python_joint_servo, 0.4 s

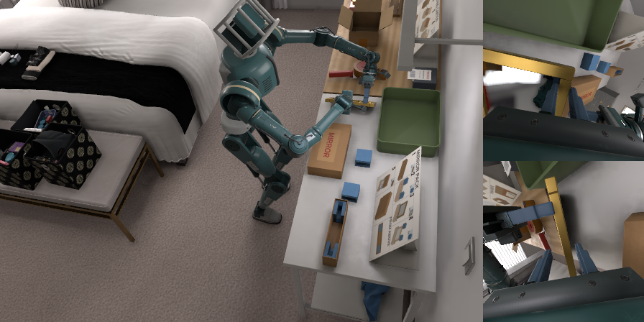R joints 63 22 -72 89 -92 55 58, 479 75 936, 2 72 -69, -3 -69 -72, 45. L joints 64 34 -65 68 -74 72 -159, 557 112 914, -3 -68 -73, -3 -73 68, 22. Torso joints 410. Base. Camera 635 -1440 2491, -29 55 -78, 95 27 -17
right.servo_j([1.103, 0.390, -1.259, 1.557, -1.604, 0.965, 1.005])
right.gripper.move(0.045)
left.servo_j([1.109, 0.591, -1.137, 1.194, -1.288, 1.255, -2.780])
left.gripper.move(0.022)
torso.move(0.410)
base.move(0.000, 0.000, 0.000)

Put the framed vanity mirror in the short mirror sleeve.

right.servo_j([1.100, 0.383, -1.263, 1.550, -1.610, 0.961, 1.006])
left.servo_j([1.106, 0.599, -1.129, 1.195, -1.274, 1.261, -2.787])
left.gripper.move(0.000)
